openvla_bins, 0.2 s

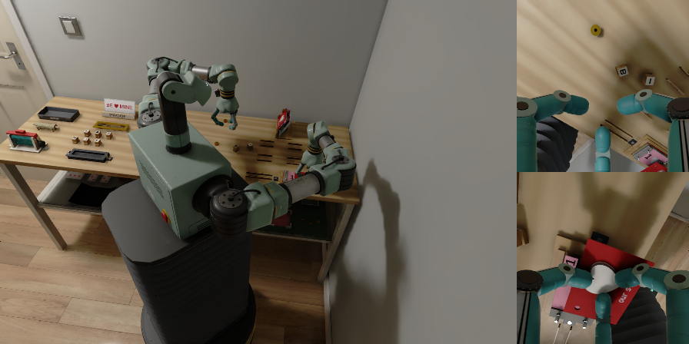R 216 25 1352, -4 73 68, -28 64 -71, 25, tips 0 -22 133, 20 12 133, -15 9 133. L -134 -204 1397, -5 72 69, 46 -59 66, 36, tips 0 26 132, 22 -13 132, -23 -13 132. Base. Camera 990, 5 -72 -69

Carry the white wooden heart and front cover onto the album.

110 127 129 130 126 127 19 128 128 128 128 128 128 128 128 128 128 128 128 128 128 128 65 128 128 128 128 128 128 128 128 128 128 128 128
